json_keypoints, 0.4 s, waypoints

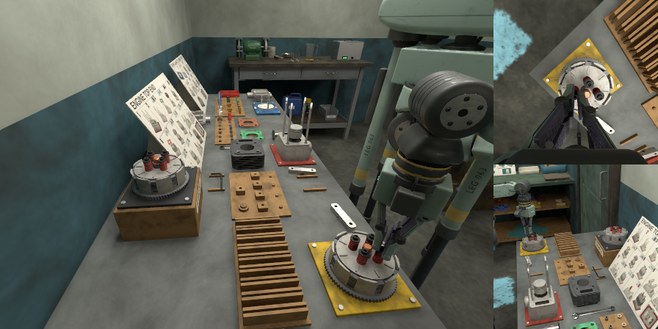R 531 66 105, 0 -1 -100, 23 -97 1, 5. Base. Camera 903 116 431, -58 -64 -51, -75 67 1
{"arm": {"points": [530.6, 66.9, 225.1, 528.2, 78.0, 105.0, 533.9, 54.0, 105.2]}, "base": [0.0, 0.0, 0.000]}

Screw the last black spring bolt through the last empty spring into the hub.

{"arm": {"points": [529.3, 67.1, 225.2, 536.2, 73.9, 105.1, 523.3, 58.7, 105.2]}, "base": [-0.1, 0.0, 0.000]}
